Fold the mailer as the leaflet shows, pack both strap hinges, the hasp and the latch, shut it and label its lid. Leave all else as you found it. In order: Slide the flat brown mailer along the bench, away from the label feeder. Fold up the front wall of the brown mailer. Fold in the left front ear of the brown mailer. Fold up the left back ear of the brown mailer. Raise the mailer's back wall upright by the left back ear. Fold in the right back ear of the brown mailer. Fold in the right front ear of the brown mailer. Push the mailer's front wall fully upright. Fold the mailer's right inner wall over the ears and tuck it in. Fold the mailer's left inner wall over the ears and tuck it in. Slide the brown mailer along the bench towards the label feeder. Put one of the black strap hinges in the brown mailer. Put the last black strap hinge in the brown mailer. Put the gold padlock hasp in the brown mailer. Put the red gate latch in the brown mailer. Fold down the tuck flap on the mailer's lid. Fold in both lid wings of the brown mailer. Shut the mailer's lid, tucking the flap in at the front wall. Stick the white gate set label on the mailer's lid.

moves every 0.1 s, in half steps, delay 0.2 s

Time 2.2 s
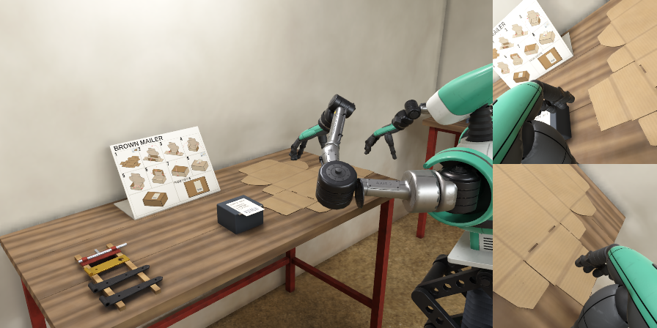C520 R633647670500600499423501563096t515488623i521606624m504606625r487607622l472604602e736598640 L551621594499600500578501437096t515512623i521394624m504394625r487393622l472396602e551607500

hold
R500494500 L502494499
R502484499e501508502 L502484499e503502505
R502472499e502508503 L502470499e508496507
R502460499501500502500e503478501 L502460499501500502500e512482505
R503452498e503434494 L501452497e514474504
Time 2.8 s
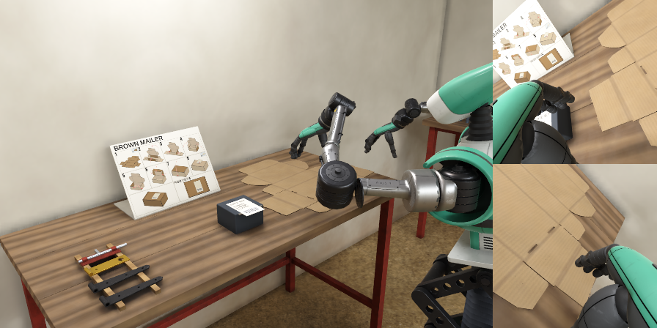C520 R633644670500600499422501563096t515488623i521606624m504606625r487607622l472604602e736599640 L551619594499600500578501437096t515512623i521394624m504394625r487393622l472396602e551607501

R503444498e501410490 L501446497e514472508
R499446498e500412491 L499448498e513466507
R498456501e498424492 L500458500e511468503
R498464501e497436495 L500464500e510470501
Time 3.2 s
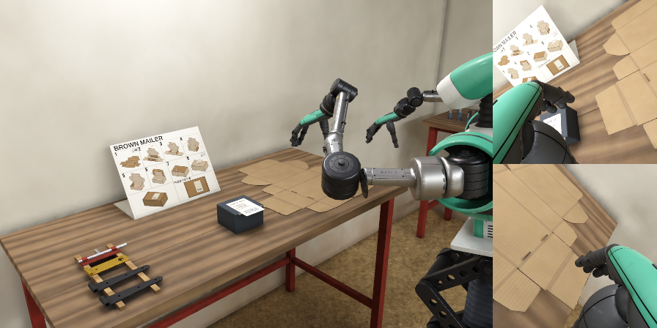C520 R633633670500600500423500563096t515488623i521606624m504606625r487607622l472604602e736587639 L551607593498600501577502437096t515512623i521394624m504394625r487393622l472396602e554602503

R500462500e497442495 L500462500e510470501
R500462500e499442494 L500464500e510470501
R500464500e497446495 L500466500e510470501
R500462500e498448497 L500464500e511470503
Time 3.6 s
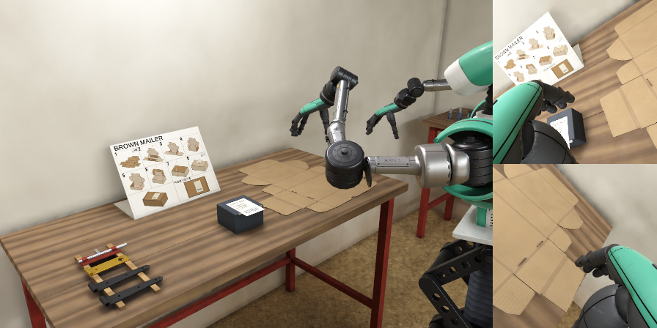C520 R633624670500600499423500563096t515488623i521606624m504606625r487607622l472604602e736572638 L551599593498600501577502437096t515512623i521394624m504394625r487393622l472396602e556595503

R500460500e498444497 L500460500e511468503
R500458500e497440495 L500458500e511464503
R499458498e495444496 L498458501e509466504
R500462500e496450497 L500464500e509470504
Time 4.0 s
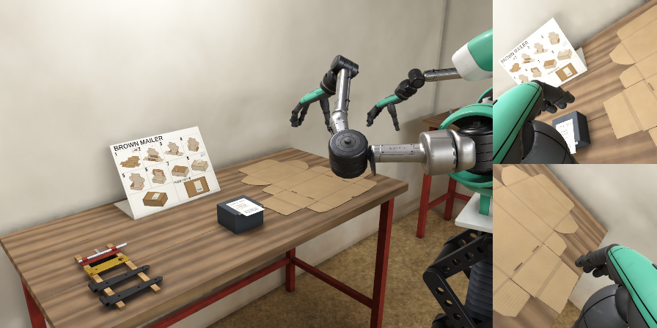C520 R633616670500600500423500563096t515488623i521606624m504606625r487607622l472604602e735560637 L551591593498600501577502437096t515512623i521394624m504394625r487393622l472396602e559588504

R500462500e496450497 L497462499499500498500e509470504
R498460501e496448497 L498462501e510470506
R500466500e495450498 L500466500e510474506
R500476500e496456500 L500476500e510480501
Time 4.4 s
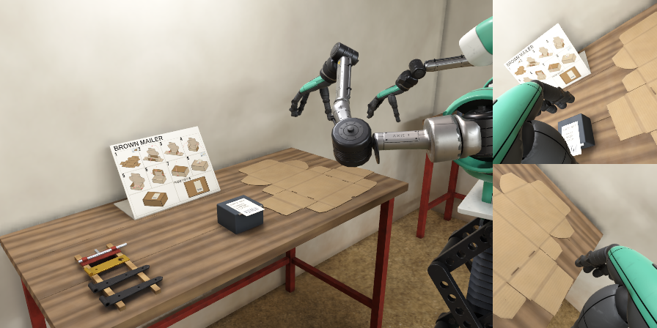C520 R633607670500600499423500563096t515488623i521606624m504606625r487607622l472604602e735549636 L551582593499600501578501437096t515512623i521394624m504394625r487393622l472396602e561581505

R500486500 L500486500e507494505
R500496500499500498500 L500496500e505506504
R500502500499500498500 Le502512503
L498496501
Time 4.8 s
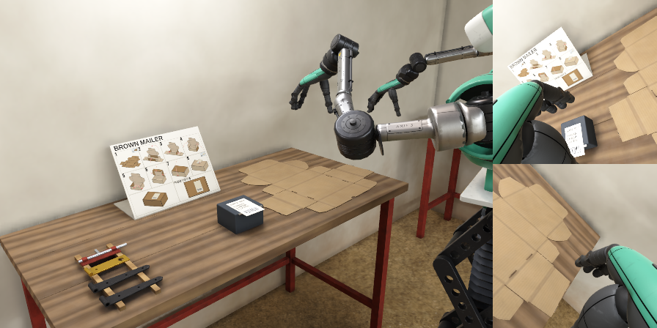C520 R633603670500600499423500563096t515488623i521606624m504606625r487607622l472604602e734539636 L551578594499600501577501437096t515512623i521394624m504394625r487393622l472396602e563576506

hold
hold
L503498501490492508500
L504498503481486515500
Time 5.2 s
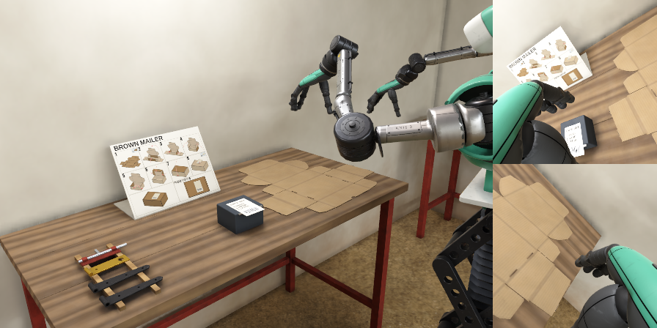C520 R633603670500600499423501563096t515488623i521606624m504606625r487607622l472604602e733540636 L551578594499600500577501437096t515512623i521394624m504394625r487393622l472396602e563578507

L506498506478484519500e503462530
L506500506478484519500e503452526
L505500504477484520500e506452527
L504498503477484520500e510450534
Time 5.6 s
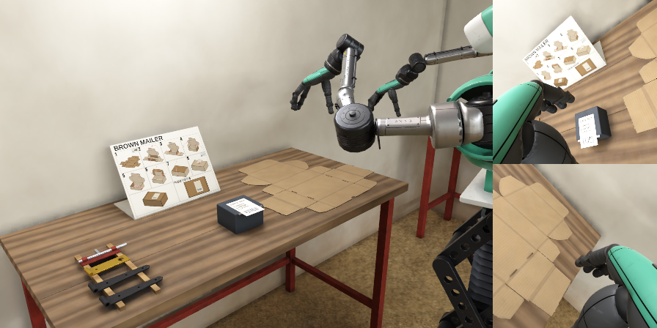C520 R633603670500600499423501563096t515488623i521606624m504606625r487607622l472604602e733540636 L551578594489599487583502445096t515512623i521394624m504394625r487393622l472396602e564573511

L505500504478484519500e511450528
L503500505478484519500e515436531
Re503502501 L504500507477484517500e521422529
L502504503479484516500e525428528
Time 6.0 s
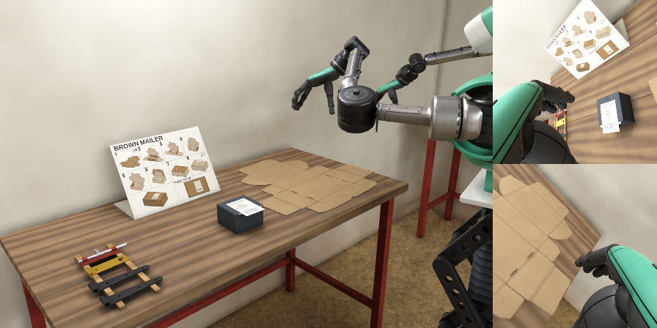C520 R633603670500600499423501563096t515488623i521606624m504606625r487607622l472604602e733540636 L551578594478592469589506455096t515512623i521394624m504394625r487393622l472396602e565563517

L501496502488490511500
hold
hold
hold
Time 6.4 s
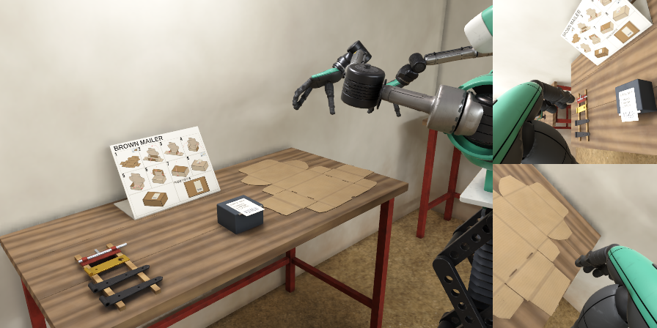C520 R633603670500600499423501563096t515488623i521606624m504606625r487607622l472604602e734540636 L551578594473585456592510463096t515512623i521394624m504394625r487393622l472396602e570549523

hold
hold
B502498499
B506494497
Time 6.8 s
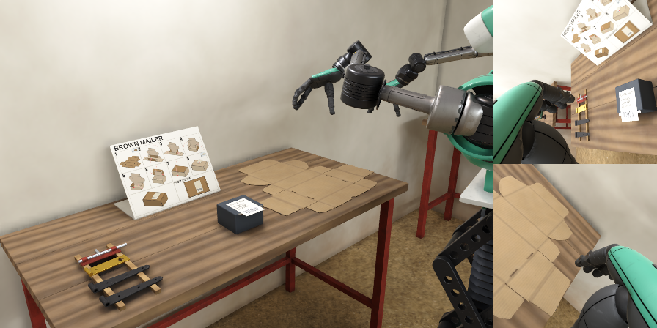C520 R633603670500600499423501563096t515488623i521606624m504606625r487607622l472604602e734540636 L551578594473585456592510463096t515512623i521394624m504394625r487393622l472396602e570549523

B513488495
B519481493
L500502512498500501500 B525474490
B530469488
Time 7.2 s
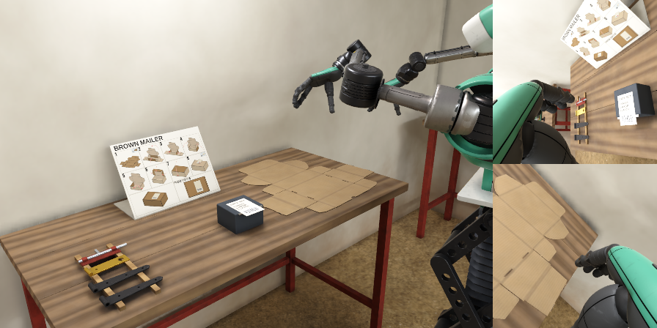C520 R634602674500600500423500564096t515488623i521606624m504606625r487607622l472604602e734540639 L551577599472586457592511462096t515512623i521394624m504394625r487393622l472396602e569549527

B534466486
B536464485
B537463485
B537462485
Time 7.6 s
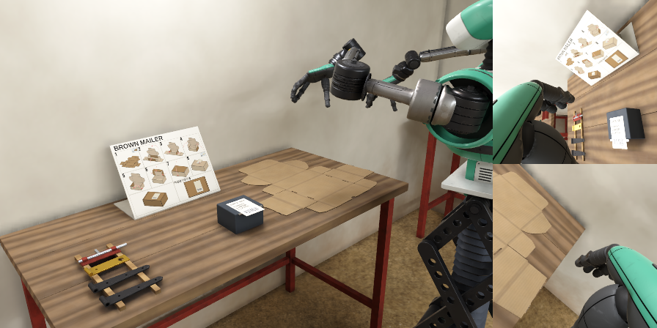C520 R638603696500600499426501567096t515488623i521606624m504606625r487607622l472604602e736540654 L552578624470585457590511458096t515512623i521394624m504394625r487393622l472396602e568549549

B536464485
B533466486
B530470488
B525475490
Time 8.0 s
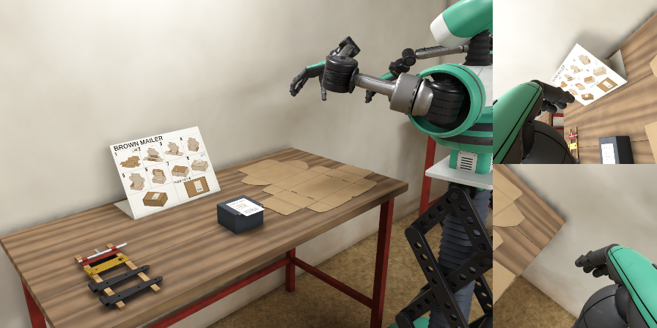C520 R643603720500600499429501570096t515488623i521606624m504606625r487607622l472604602e740540674 L555578652468585458588511454096t515512623i521394624m504394625r487393622l472396602e567549576

B520481492
B513487495
B506494498
hold
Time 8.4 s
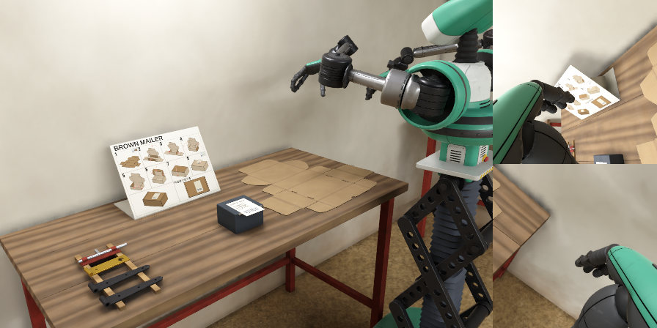C520 R647603735500600499431501572096t515488623i521606624m504606625r487607622l472604602e743540687 L557578670467585459587510452096t515512623i521394624m504394625r487393622l472396602e567549595

hold
hold
hold
hold
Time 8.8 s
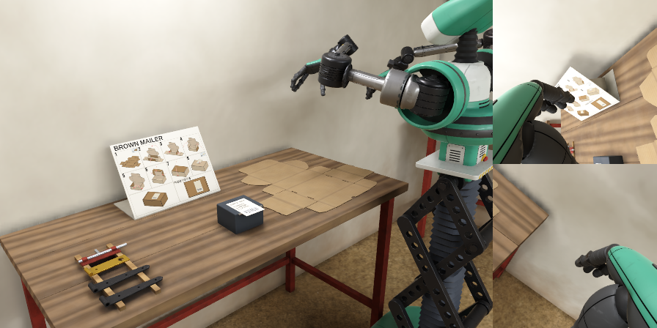C520 R648603735500600499431501572096t515488623i521606624m504606625r487607622l472604602e744540689 L557578670467585460587511452096t515512623i521394624m504394625r487393622l472396602e567549597

hold
hold
hold
hold
